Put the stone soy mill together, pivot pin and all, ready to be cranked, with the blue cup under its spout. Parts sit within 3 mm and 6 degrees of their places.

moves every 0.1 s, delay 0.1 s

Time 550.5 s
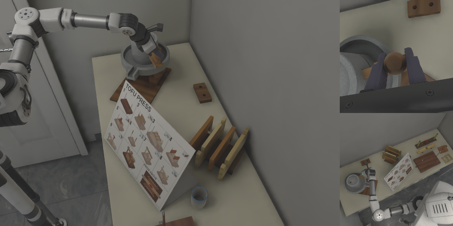C549 R488692504547582534537516409027e371642486

R499502501485500493500
R498495504481500491500
R497488507480500491500
R496486508482500491500
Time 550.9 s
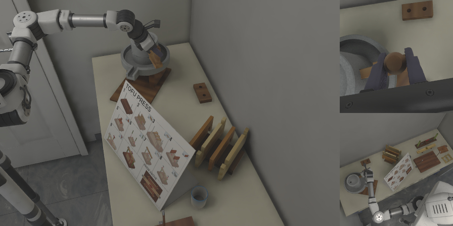C549 R488691505553582522538500408028e367647487

R497488506493500496500
R499493503505500502500
R501500498515500507500
R503509494518500509500
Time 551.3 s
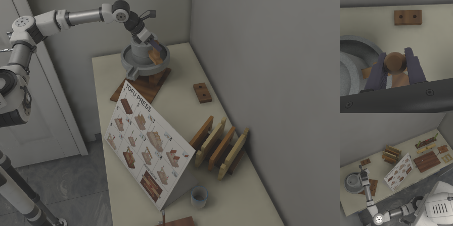C549 R487687508557581512538487408028e365650488

R503515493518500510500
R503515493516500508500
R502513495506500503500
R501509497494500497500
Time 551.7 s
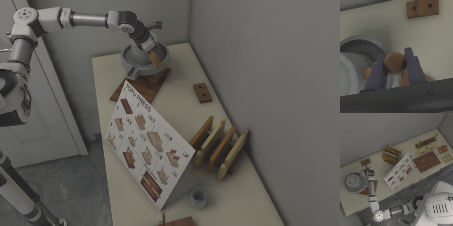C549 R488692505547582533538515409027e370642486

R499503501484500493500
R498496505480500492500
R497490508480500491500
R496487509483500491500
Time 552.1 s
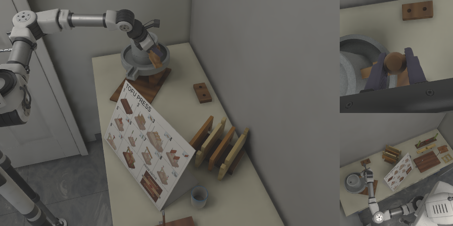C549 R487691506553582521538500408027e367647487

R497488507493500496500
R499492504505500502500
R502500498514500507500
R503509494517500509500
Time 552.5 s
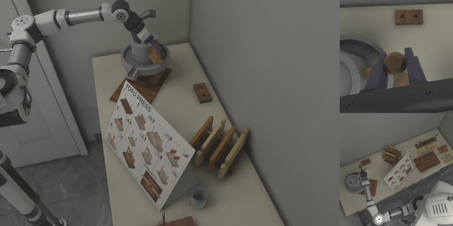C549 R486687508557581513538488408027e364650487

R503515492518500509500
R503516493515500508500
R502513494505500503500
R501509497493500497500
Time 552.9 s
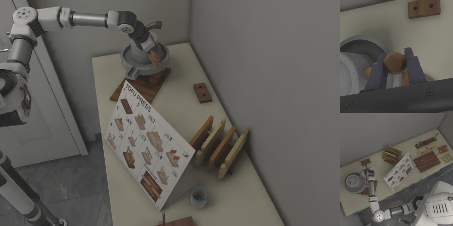C549 R488692506547582533538515409027e370641486

R499504501484501493500
R498497505480501492500
R497491508480500491500
R496488508482500491500
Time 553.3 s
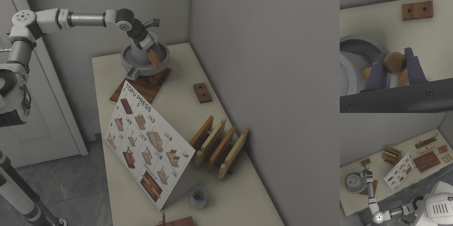C549 R487691506553582521538499407027e366646487

R497489506492500496500
R499493503504500502500
R502500499514499507500
R503508494518500509500
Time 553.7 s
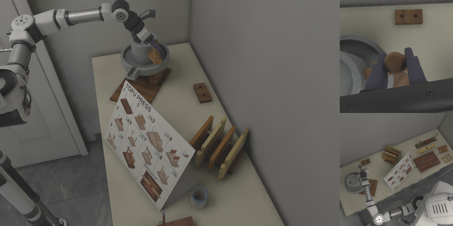C549 R486687508557581512537487408027e364649487

R503514492518500509500
R503516493515500508500
R502513495505500503500
R501510497493500497500
